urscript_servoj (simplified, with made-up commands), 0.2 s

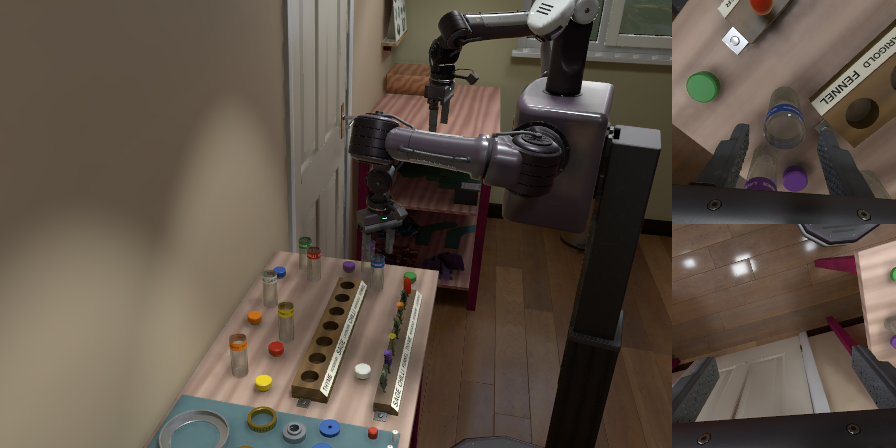R joints 162 56 -145 118 -85 34 135, 398 -322 366, 0 0 -100, 0 100 0, 110. L joints 96 13 -114 95 -66 4 132, 442 20 113, 0 0 -100, 63 78 0, 56. Torso joints 866. Base. Camera -45 1392 912, 36 -82 -44, -91 -41 1
right: servoj([2.8281, 0.9819, -2.5373, 2.0552, -1.4821, 0.5905, 2.3517])
right: rq_move(0)
left: servoj([1.6803, 0.2342, -1.9981, 1.6605, -1.1558, 0.0685, 2.3059])
left: rq_move(125)
set_torso([0.866])
set_base([0.000, 0.000, 0.0000])

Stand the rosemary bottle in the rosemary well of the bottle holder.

right: servoj([2.8274, 0.9806, -2.5360, 2.0556, -1.4815, 0.5912, 2.3537])
left: servoj([1.6380, 0.2195, -2.0214, 1.6315, -1.1297, 0.0302, 2.2931])
set_base([0.000, 0.000, -0.0002])
